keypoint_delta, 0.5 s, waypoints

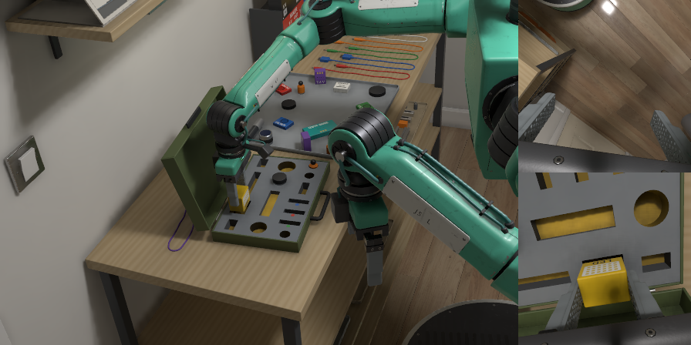R -155 1045 1364, 0 100 0, -30 0 -95, 49. L 86 775 839, 1 100 0, 14 0 -99, 110. Base. Camera 1118, -6 59 81, 99 10 0

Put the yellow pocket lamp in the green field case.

R500522500498499490504499510 L500500500500500500500500500 B500500500
